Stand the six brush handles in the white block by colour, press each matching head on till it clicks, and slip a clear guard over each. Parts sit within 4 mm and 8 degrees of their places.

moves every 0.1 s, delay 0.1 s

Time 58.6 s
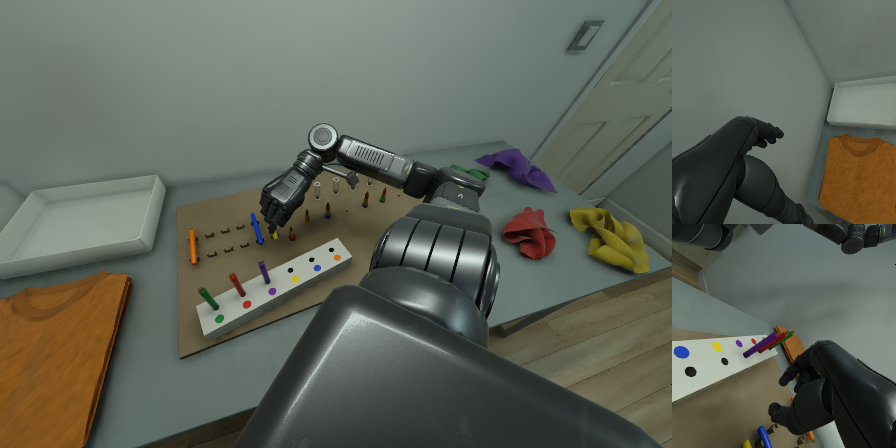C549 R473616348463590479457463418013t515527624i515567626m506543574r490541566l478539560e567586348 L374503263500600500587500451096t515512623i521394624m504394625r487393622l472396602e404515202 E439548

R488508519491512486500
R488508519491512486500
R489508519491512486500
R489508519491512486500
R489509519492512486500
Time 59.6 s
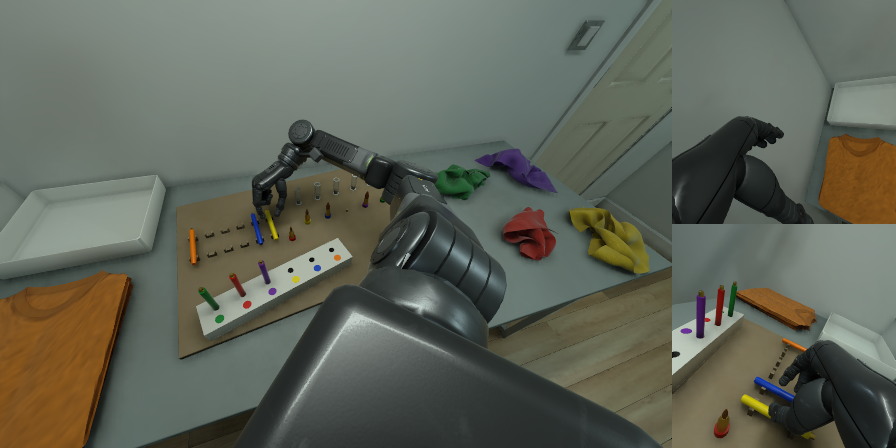C549 R463626368496590458414475456013t515527624i515567626m506543574r490541566l478539560e546590356 L374503263500600500587500451096t515512623i521394624m504394625r487393622l472396602e404515202 E439548

R496509506499502497500
R499503502500501499500
hold
R501499499
hold
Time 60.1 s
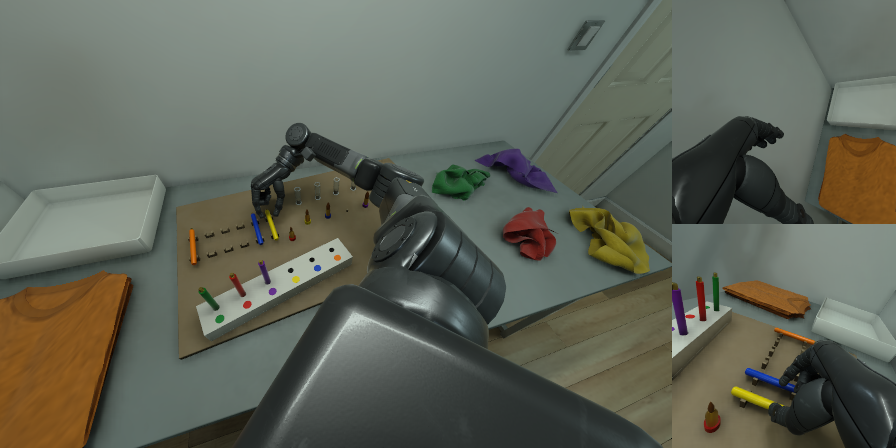C549 R461630371499589454410479462013t515527624i515567626m506543574r490541566l478539560e540591356 L374503263500600500587500451096t515512623i521394624m504394625r487393622l472396602e404515201 E439548

hold
R500502499
R500506499
R501512498
R501516498
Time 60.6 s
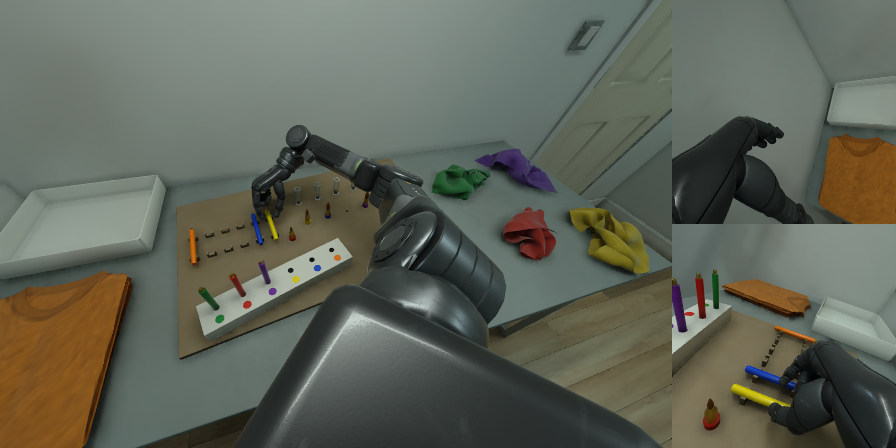C549 R461632371499589454410479462013t515527624i515567626m506543574r490541566l478539560e540592356 L374503263500600500587500451096t515512623i521394624m504394625r487393622l472396602e404515201 E439548

R501514498
R500509499
R500504499
hold
hold
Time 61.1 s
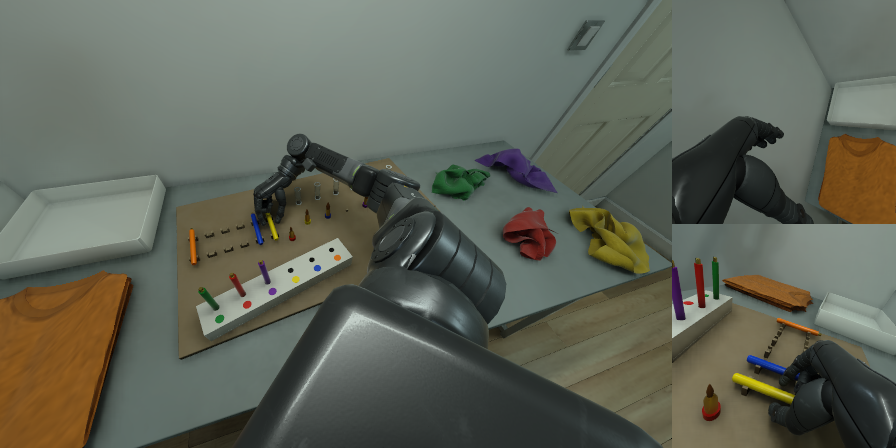C549 R461638371499589454410479462013t515527624i515567626m506543574r490541566l478539560e539594354 L374503263500600500587500451096t515512623i521394624m504394625r487393622l472396602e404515201 E439548

hold
hold
hold
R501498499
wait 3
Rt501506500i501493500
R501500498
Rt500505500i501492500
Rt500505500i501492500
Rt500504500i500498499
